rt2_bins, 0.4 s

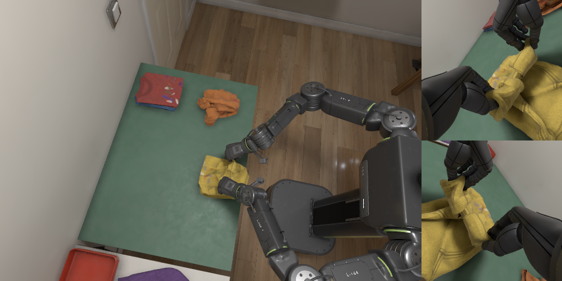R 578 -68 103, 1 0 -100, 91 41 0, 2, tips 13 28 105, 17 43 106, 5 41 107, -11 38 102, -24 40 92. L 580 52 104, 0 0 -100, -91 41 0, 0, tips 12 -30 105, 17 -41 105, 3 -41 105, -11 -38 102, -23 -39 92. Base. Camera 674 273 1155, 1 -36 -93, -98 -19 7

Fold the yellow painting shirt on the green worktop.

0 129 128 128 128 128 128 255 128 128 128 128 128 128 128 128 128 128 128 128 128 128 128 129 128 128 128 128 128 255 128 128 128 128 128 128 128 128 128 128 128 128 128 128 128 128 128 128
